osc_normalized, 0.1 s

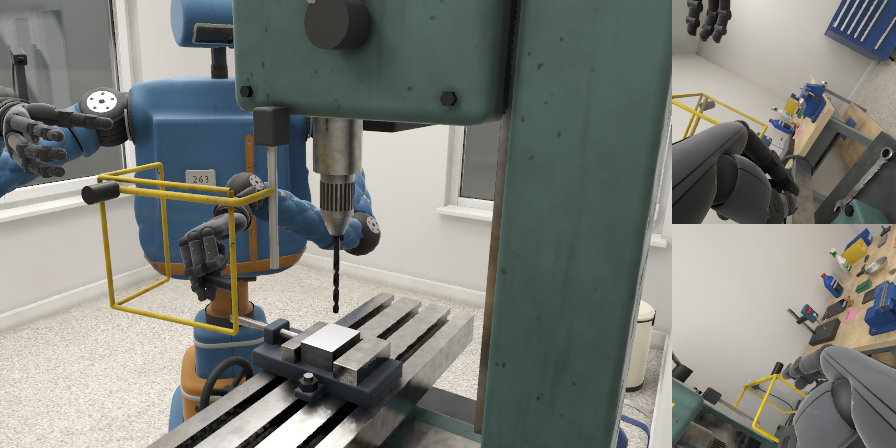R 564 -196 1273, 33 94 -12, 93 -34 -14, 96, tips 17 -13 122, 29 106 124, 6 107 125, -18 107 121. L 564 -40 1033, 60 4 -80, -63 63 -45, 0, tips 16 -40 122, 24 -49 124, 6 -45 63, -14 -43 56. Camera 1379 -16 1356, -94 20 -26, 21 98 1

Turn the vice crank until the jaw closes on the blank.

[0.000, 0.000, 0.000, 0.000, 0.000, 0.000, -1.00, 0.000, 0.000, 0.000, 0.000, 0.000, 0.000, 0.000, 0.000, 0.000, 0.000, 0.000, 0.000, 0.019, -0.019, 0.000, 0.000, 0.000, 0.000, 1.00, 0.000, 0.000, 0.000, 0.000, 0.000, 0.000, 0.000, 0.000, 0.000, 0.000, 0.000, 0.000]
